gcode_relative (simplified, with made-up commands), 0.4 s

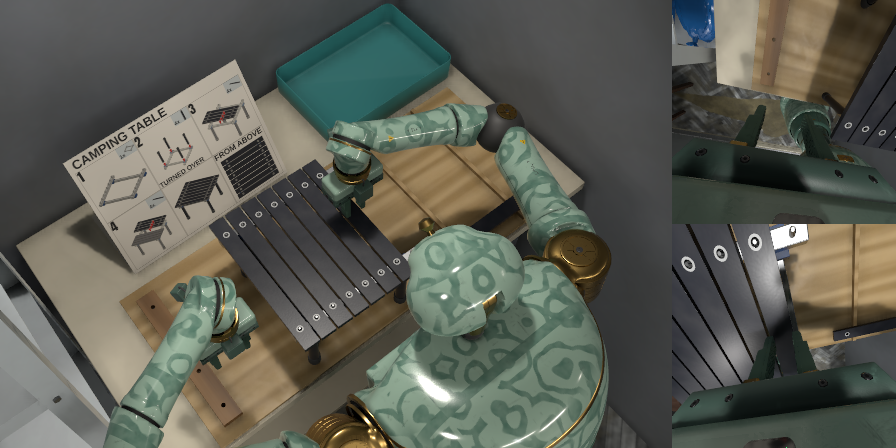R 469 -97 220, -1 0 -100, -4 -100 0, 25. L 355 268 258, 0 -1 -100, -2 -100 1, 50. Base. Camera -177 406 1557, 41 -29 -86, -62 -78 -3

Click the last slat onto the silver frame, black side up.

T1 G91 G1 X-24.7 Y-68.8 Z2.4 A-0.1 B-0.2 C-14.0 S46.0
